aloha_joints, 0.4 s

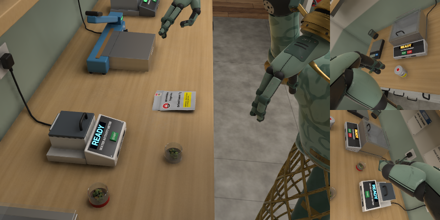R joints 152 -8 -101 91 -115 103 91, 263 -371 364, 0 0 -100, 100 0 0, 24, tips 40 71 68, 22 120 82, 3 95 104. L joints 150 -3 88 64 112 97 -113, 346 -46 386, 0 0 -100, -100 0 0, 81, tips 13 10 103, 18 -89 104, 3 -89 105. Torso joints 741. Camera 755 163 720, -48 -59 -65, -78 63 1
[2.613, -0.044, 1.534, 1.108, 1.950, 1.697, -1.972, 1.00, 0.013, 0.010, 0.103, 0.018, -0.089, 0.104, 0.003, -0.089, 0.105, 2.647, -0.136, -1.762, 1.597, -2.013, 1.789, 1.589, 0.30, 0.040, 0.071, 0.068, 0.022, 0.120, 0.082, 0.003, 0.095, 0.104, 0.741]

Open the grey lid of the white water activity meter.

[2.612, -0.044, 1.533, 1.107, 1.949, 1.697, -1.973, 1.00, 0.013, 0.010, 0.103, 0.018, -0.089, 0.104, 0.003, -0.089, 0.105, 2.530, -0.201, -1.681, 1.897, -1.765, 1.537, 1.491, 0.30, 0.039, 0.071, 0.068, 0.022, 0.121, 0.081, 0.003, 0.096, 0.104, 0.741]
